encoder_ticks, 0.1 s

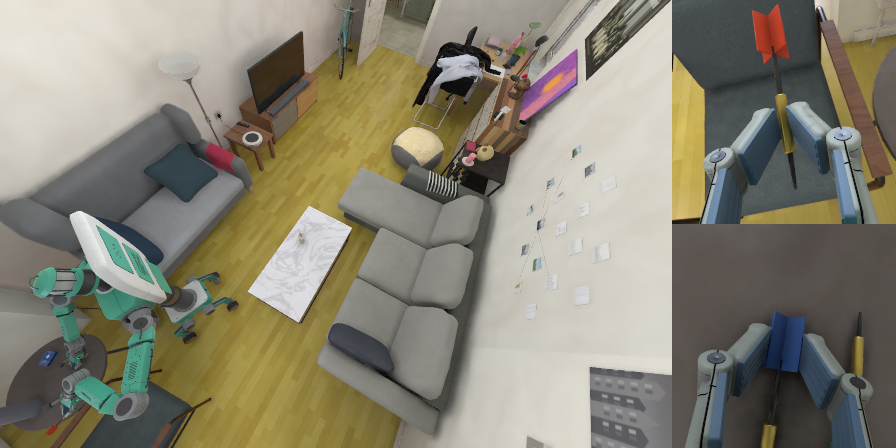R joints 73 -5 53 50 39 26 85, 676 29 587, 64 26 -72, 38 -93 0, 20. L joints 113 70 68 136 40 83 93, 507 405 959, 75 31 -59, 38 -92 1, 8. Torso joints 221. Base. Camera -670 971 2538, -35 -30 -89, -76 65 8
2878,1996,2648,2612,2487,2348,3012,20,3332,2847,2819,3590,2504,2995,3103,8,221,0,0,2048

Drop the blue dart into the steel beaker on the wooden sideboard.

2885,2001,2650,2626,2485,2354,3016,0,3332,2847,2819,3591,2504,2996,3103,0,221,0,0,2048
